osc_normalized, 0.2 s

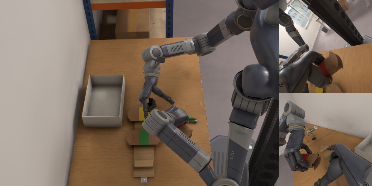R 387 111 876, -62 52 -59, 66 75 -3, 81, tips 16 -18 120, 17 113 121, 7 43 74, -10 40 66, -22 39 60. L 314 173 867, 14 -22 -96, 64 76 -8, 41, tips 16 -16 124, 21 -74 125, 4 -70 124, -12 -79 121, -28 -76 109. Base. Camera 249 951 1993, 16 -63 -76, -98 -19 -5

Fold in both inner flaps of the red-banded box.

[0.137, -0.152, -0.015, 0.090, 0.034, -0.099, -0.54, -0.005, 0.053, 0.025, -0.007, -0.048, 0.020, 0.000, 0.000, 0.000, 0.000, 0.000, 0.000, 0.000, 0.000, 0.000, 0.038, 0.002, 0.110, -0.148, 0.065, 0.101, 0.46, 0.000, 0.000, 0.000, 0.000, 0.000, 0.000, 0.000, 0.000, 0.000, 0.000, 0.000, 0.000, 0.000, 0.000, 0.000, 0.000, 0.000, 0.000]
